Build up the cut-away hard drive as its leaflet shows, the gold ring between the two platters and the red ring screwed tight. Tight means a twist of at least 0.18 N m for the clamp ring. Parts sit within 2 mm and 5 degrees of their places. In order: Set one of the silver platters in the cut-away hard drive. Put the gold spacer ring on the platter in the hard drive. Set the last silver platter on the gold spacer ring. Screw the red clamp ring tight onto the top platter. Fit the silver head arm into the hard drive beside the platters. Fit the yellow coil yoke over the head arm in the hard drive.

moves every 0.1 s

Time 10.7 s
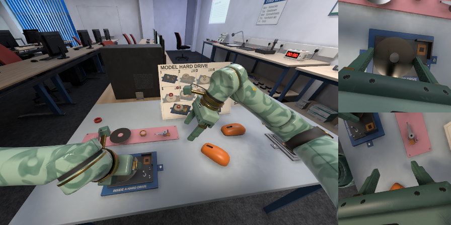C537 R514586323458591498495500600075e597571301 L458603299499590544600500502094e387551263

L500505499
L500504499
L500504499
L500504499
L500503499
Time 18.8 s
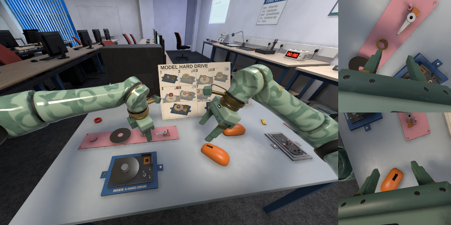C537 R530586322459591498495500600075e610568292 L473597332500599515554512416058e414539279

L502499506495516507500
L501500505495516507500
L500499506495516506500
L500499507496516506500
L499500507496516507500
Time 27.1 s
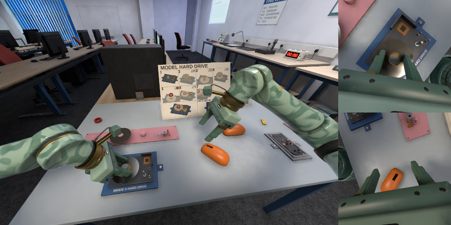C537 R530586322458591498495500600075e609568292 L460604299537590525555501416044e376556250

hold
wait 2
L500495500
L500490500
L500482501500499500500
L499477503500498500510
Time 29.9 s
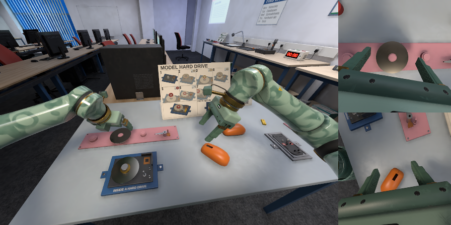C537 R530586322458591498495500600075e609568292 L440597340504590544600500491107e388551264

L500506498
L500512498
L500516498
L500518498
L500516498
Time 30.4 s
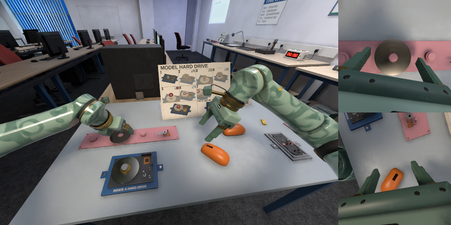C537 R530586322458591498495500600075e609568292 L440603340504590544600500491107e387555263

L499512499
L500507500
L500503500
L500501499
hold
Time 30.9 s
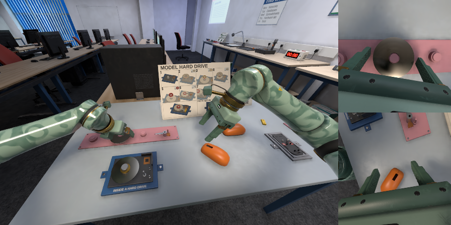C537 R530586322458591498495500600075e609568292 L440607340504590544600500491107e387557263

hold
L500499499500500500483
hold
hold
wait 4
L501499500500500500497
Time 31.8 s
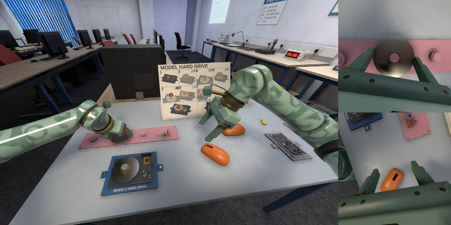C537 R530586322458591498495500600075e609568292 L440607340504590544600500491093e387557263

hold
hold
L500500499
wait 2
L500495499
L500490499
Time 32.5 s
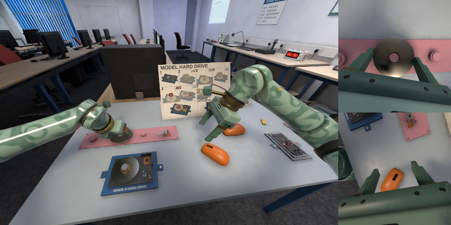C537 R530586322458591498495500600075e609568292 L440606339504590544600500491093e387557263

L500482500
L500476499
L503476492
L507479484
L512486474
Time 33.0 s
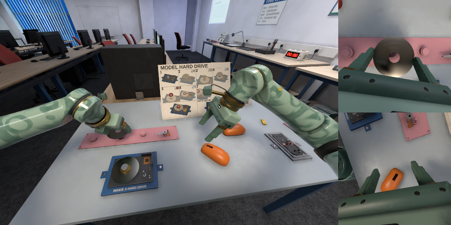C537 R530586322458591498495500600075e609568292 L442595335504590544600500491093e386551262

L516493466
L518498461
L519499459
L519500458
L519500458e500494500
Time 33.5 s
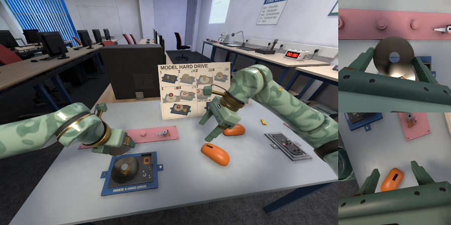C537 R530586322458591498495500600075e609568292 L452595314504590544600500491093e383549260

L518501460
L517502463
L513507472499501500500
L509511482
L504511490
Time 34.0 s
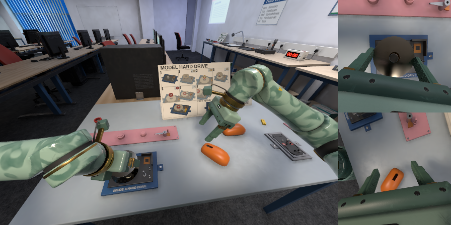C537 R530586322458591498495500600075e609568292 L458598299504590544600500490093e385549261

L502509496
hold
L500501500
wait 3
L500500499
L500501499
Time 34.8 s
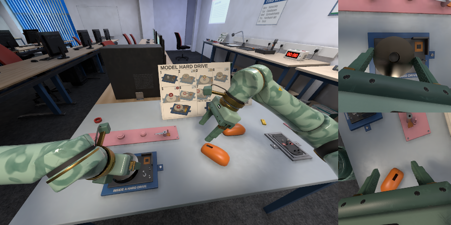C537 R530586322458591498495500600075e609568292 L459600299504590543600500490093e385550261

L500502499
L500503499
L500504499
L500504499
L500504500
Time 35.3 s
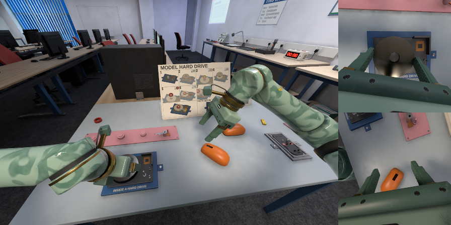C537 R530586322458591498495500600075e609568292 L459602299504590543600500490093e385552261

L500504500
L500504499
L500503499
L500502499
L500502500
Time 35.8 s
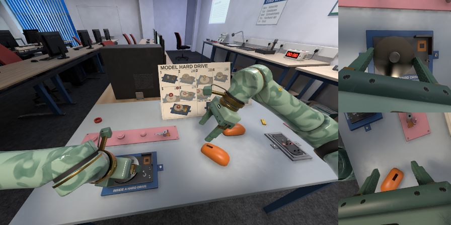C537 R530586322458591498495500600075e609568292 L458604299504590543600500490093e385553261

hold
hold
L500500499500500500512
hold
hold
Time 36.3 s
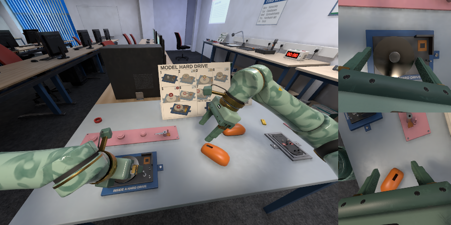C537 R530586322458591498495500600075e609568292 L458605299504590543600500490105e385553261

hold
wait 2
L500495500
L500489500
L498481501
L495477502499498500496
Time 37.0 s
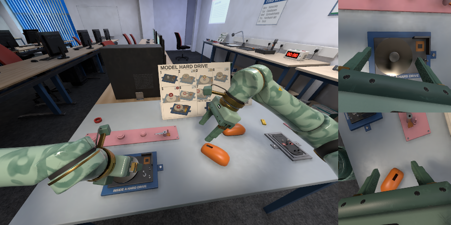C537 R530586322458591498495500600075e609568292 L458600299504590544600500490105e385550261

L486481507497496499500
L475489512496494499495
L465496517495491499500
L459500521494489498494
L457501522493488498500
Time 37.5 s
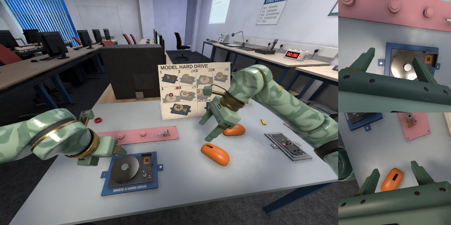C537 R530586322458591498495500600075e609568292 L444595307501593536600497504090e378548254

L456501522493488499495
L455500522493488499500
L455500522492487498494
L455500522492487498500
L456500522493487499497
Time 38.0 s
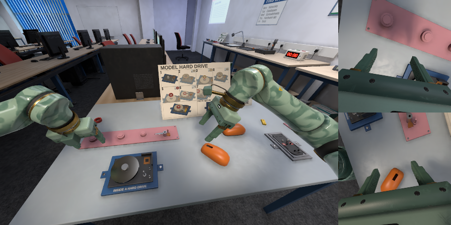C537 R530586322458591498495500600075e610568292 L420595319498598522596496527079e375547250

L457500522493487499500
L458500522493487499500
L459501522493487499500
L460502522493488499500
L462504521493489499500
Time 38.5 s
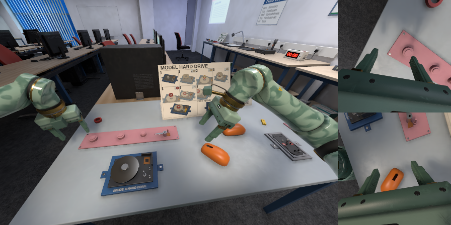C537 R530586322459591498495500600075e609568292 L397596331499600507587497549076e380545256

L466506519494489499500
L476507514496492500500
L486506509497495501500
L494503504
hold
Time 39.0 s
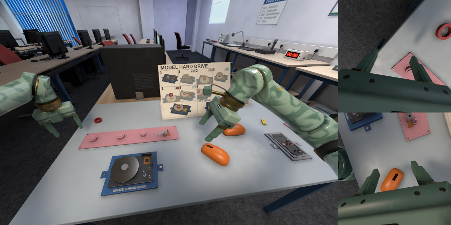C537 R530586322459591498495500600075e609568292 L386599337500600499580500560076e389545265

hold
hold
B501501498
B504504492
B508509485
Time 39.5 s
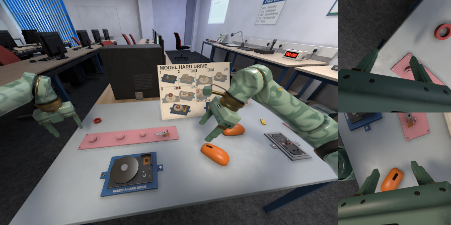C537 R530586322458591498495500600075e609568292 L385599337499600500580501560076e388545265

B512514478
B515517472
B517519468
B518520466
B518519467
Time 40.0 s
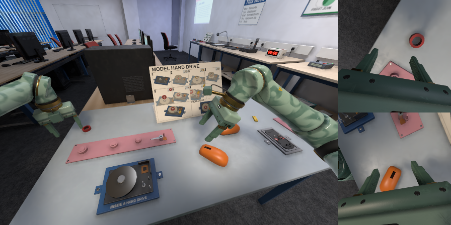C537 R530586322458591498495500600075e609568292 L386599337499600500580501560076e388545265

B516518470
B513515475
B510511481
B506507489
hold
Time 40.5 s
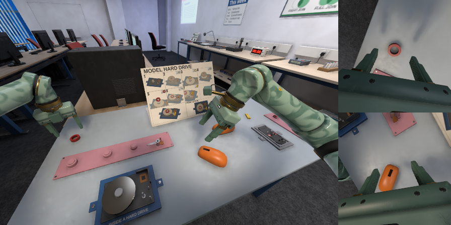C537 R530586322458591498495500600075e610568292 L386599337499600500580501560076e388545264

hold
hold
hold
hold
hold
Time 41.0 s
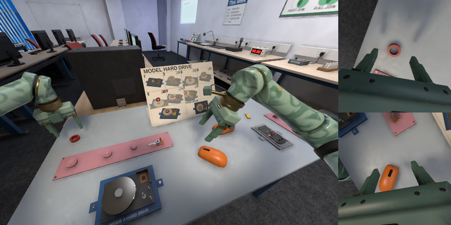C537 R530586322458591498495500600075e609568292 L386599337499600500580501560076e388545265

hold
L500503499500500500495
L501507498500500500480
L501513497
L501517497
L501519497501500499500
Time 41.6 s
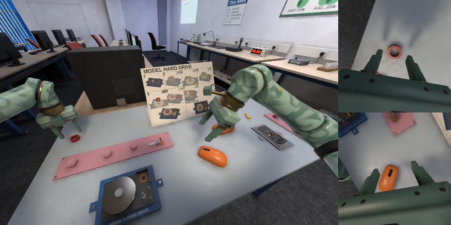C537 R530586322458591498495500600075e609568292 L386604336499600500580501560056e387548264

L501517498
L500513499
L500507500
L501503499
hold
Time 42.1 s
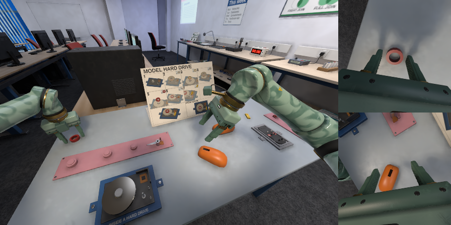C537 R530586322458591498495500600075e609568292 L386611336500600500580500560056e387552263

hold
hold
L500499500500500500476
hold
hold
hold
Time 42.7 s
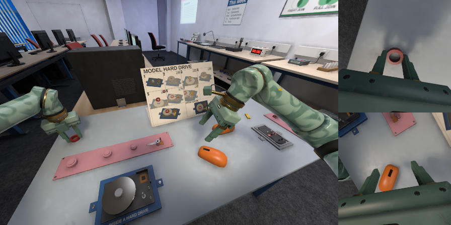C537 R530586322458591498495500600075e609568292 L386611336500600500580500560036e387552263

hold
L500500499500500500495
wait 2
L500494500
L500488500
L500479500
L501471499
